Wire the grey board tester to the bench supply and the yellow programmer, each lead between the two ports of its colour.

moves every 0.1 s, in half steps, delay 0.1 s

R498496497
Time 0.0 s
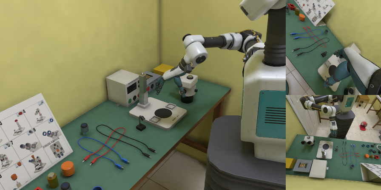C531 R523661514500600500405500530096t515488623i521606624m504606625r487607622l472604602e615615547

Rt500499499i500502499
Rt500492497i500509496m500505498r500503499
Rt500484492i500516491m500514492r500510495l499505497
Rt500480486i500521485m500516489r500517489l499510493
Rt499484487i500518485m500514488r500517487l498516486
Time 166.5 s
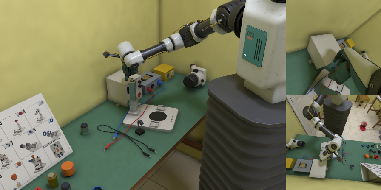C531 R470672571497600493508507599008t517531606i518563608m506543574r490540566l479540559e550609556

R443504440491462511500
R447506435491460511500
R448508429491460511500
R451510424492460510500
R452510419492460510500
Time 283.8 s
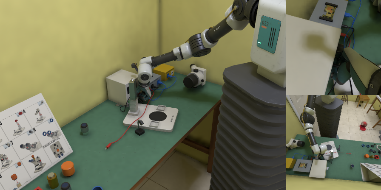C531 R479711583441580493561550562005t512533606i519561609m507545562r490544555l478542550e563624566

Rm500500501
R503492498t503500500m500499505r500499502l500499501
R509484499t504500501m500499506r500499505l500499504
R520470501t505500501m500500506r500497507l501498507
R534454500i500500499m500500506r500499504l501499504
R536450499m500499505r500500502
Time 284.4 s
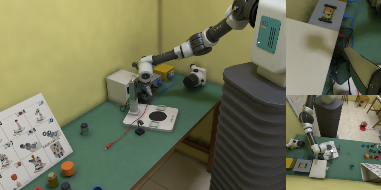C531 R482707583441580493561550562005t516533606i518561608m507544569r490541561l478540556e568621571

R530460498r500500502l500500502
R518476497m499500502
Rr500500502
Rm500500501r500500502l500500501
hold
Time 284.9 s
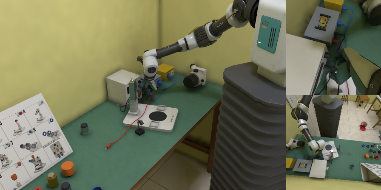C531 R487701583440580493561550562005t517533606i518561608m506544574r490541564l478540558e571616576

Rr500499501l501499501
R502496496t500498500i499502500r500499501
R503496490501496502500
R506496481501490502500
R510496466500480503500
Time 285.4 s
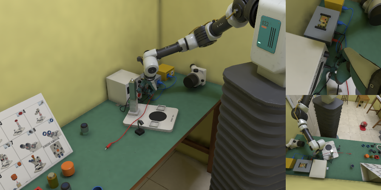C531 R487701582440580492558550564007t517531606i518563608m506543574r490540566l479539559e572616577

R514494451501472504500
R517492437499464506500
R518492429497462507500
R518490424497460507500
R514488422497460507500
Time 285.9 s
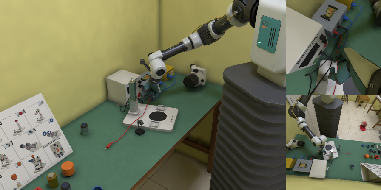C531 R491700568441577476538553576008t517531606i518563608m506543574r490540566l479539559e577615580

R509486423499460508500
R504486419499460508500
R500488417499460508500
R496488415500462510500
R489486415502462510500
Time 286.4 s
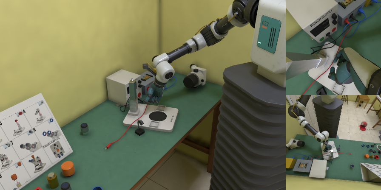C531 R493697547448573455506556583008t517531606i518563608m506543574r490540566l479539559e581616580

R482484415502462510500
R473484416504460509500
R464482420504460509500
R451478427506462508500
R441476437505462511500
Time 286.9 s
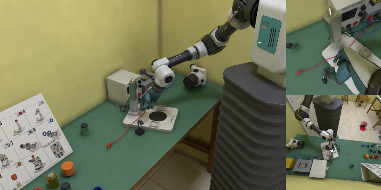C531 R487693526460570441473552581008t517531606i518563608m506543574r490540566l479539559e581625572

R431472443506462513500
R423468449506462513500
R423464456505466514500
R429462462505468514500
R447470474502478510500
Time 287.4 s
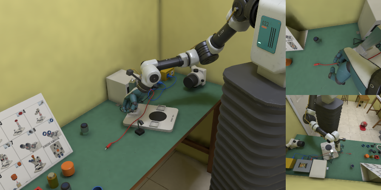C531 R468685512473570433441543568008t517531606i518563608m506543574r490540566l479539559e569632559

R466478483503486508500
R487488492501494504500
R498494497
R502498499500500500500
hold
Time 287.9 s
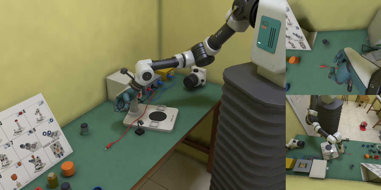C531 R464683510476569432436541565008t517531606i518563608m506543574r490540566l479539559e566633556

hold
B503502501
B512507504
B523513508
B532518512
B537521513
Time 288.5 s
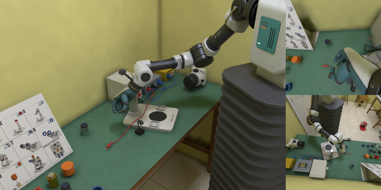C531 R461683505476569431435541564008t517531606i518563608m506543574r490540566l479539559e561633551

B537521513
B530517511
B519511507
hold
hold
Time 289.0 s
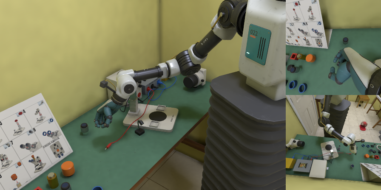C531 R445684481480570431433541561008t517531606i518563608m506543574r490540566l479539559e546632534

hold
hold
hold
hold
hold
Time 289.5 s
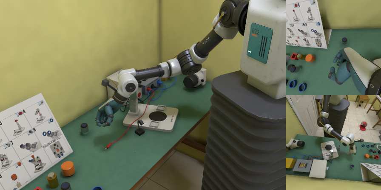C531 R447683483479569431432541561008t517531606i518563608m506543574r490540566l479539559e546633534

hold
hold
R505502504502498503500
R506510505506496505500
R508524511513492508500
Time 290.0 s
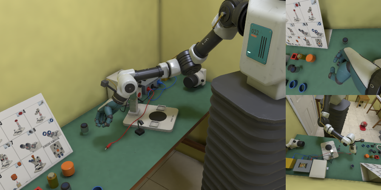C531 R447684483479570431431540561008t517531606i518563608m506543574r490540566l479539559e546633534

R511536519518488512500
R516546526522484514500
R517546527524482517500
R518548529524482517500
R518548529524482517500
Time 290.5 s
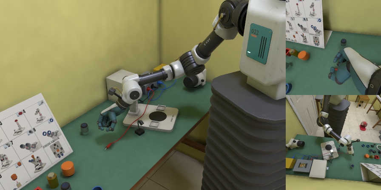C531 R449693488479577440422523558008t517531606i518563608m506543574r490540566l479539559e550634535

R518544526523484516500
R517538525520486515500
R513528518515490511500
R508518511510494508500
R505506504505496504500
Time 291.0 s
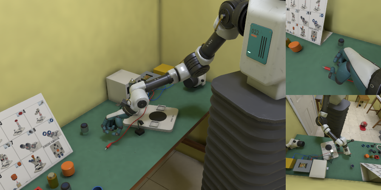C531 R453705496475584452413503549008t517531606i518563608m506543574r490540566l479539559e555636535

hold
hold
hold
R497504492
R495514486501502502500
R491528477
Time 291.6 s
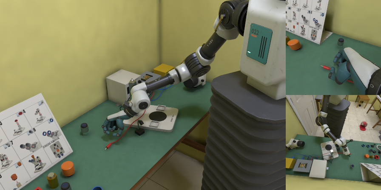C531 R453706496475585453412500547008t517531606i518563608m506543574r490540566l479539559e556636535

R489536471502504499500
R489536474
R493532480
R498524490
R499516496
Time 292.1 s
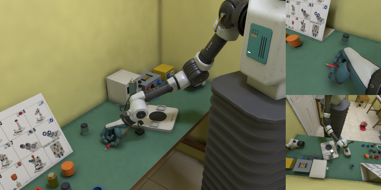C531 R450716490474585454413500549008t517531606i518563608m506543574r490540566l479539559e552641524

hold
hold
R502500499
hold
hold
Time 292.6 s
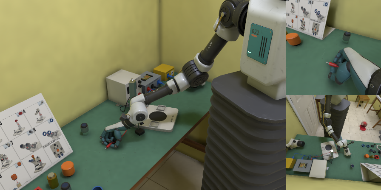C531 R450717490474585454413500549008t518531606i518563607m506543574r490540566l479539559e552641523

Rt500505500i501496500
hold
Ri501495500
Ri500495500
Rt499497500i499500500
Rt500501498i500498498m500500499r500500499
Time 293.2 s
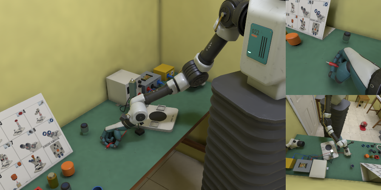C531 R450717490474585454413500549001t518534606i519558608m506543574r490540566l479539559e552641523

Rt500506497i501495497m500500497r500500497l500500497
Rt501509496i502492496m500500497
Rm500500497r500500497l501500497
Rt500509496i501492496m500500497r500500497l501501498
R503494498t500507497i500493497m500500497r500500497l501501498
